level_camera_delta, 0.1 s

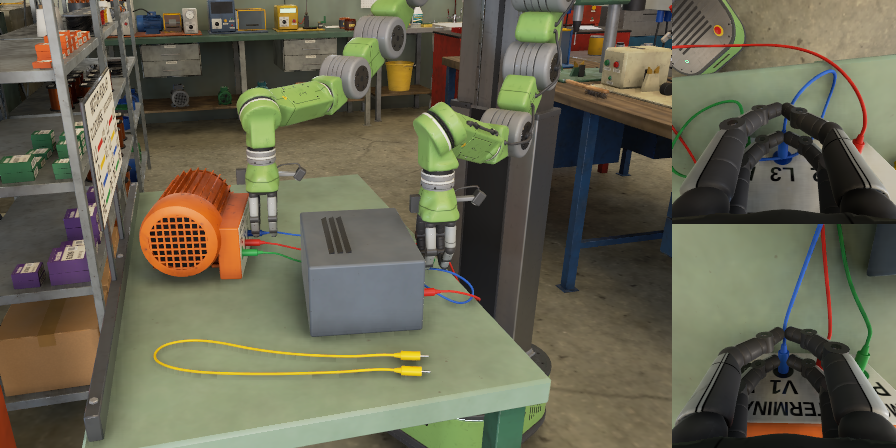R -158 504 1233, -1 100 0, 7 0 -100, 0, tips 18 -6 147, 18 8 147, -18 10 146, -18 -12 146. L 178 504 1061, 1 100 0, 12 0 -99, 0, tips 18 3 148, 18 -8 148, -18 -6 145, -18 7 145. Base. Camera 558, 0 37 93, 100 1 0

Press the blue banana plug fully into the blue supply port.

R499501499500500500500t500528482i500459471m500462474r500538475 L488499498500500501500t500493496i500510495m500504499r500498499
